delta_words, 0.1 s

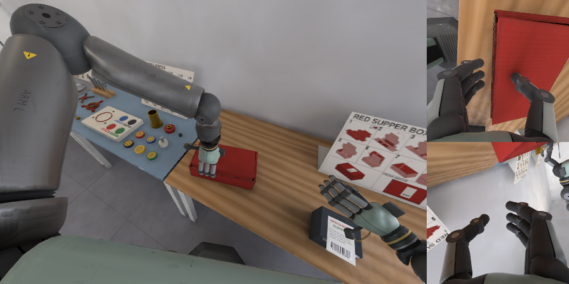R 380 429 205, -42 9 90, -86 -37 -36, 31, tips 0 -25 145, 23 23 146, 0 23 146, -23 23 147. L -12 515 328, 1 100 7, 26 -7 96, 48, tips 0 33 144, 23 -33 147, 0 -32 147, -23 -33 147. Base. Camera 632, 0 75 67, 100 0 0

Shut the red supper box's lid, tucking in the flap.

R right 0 tipleft 1 open 1t500500500i500499500m500500500r500500500 L down 1 close 2t500498500i500500500m500500500r500500500 B500500500
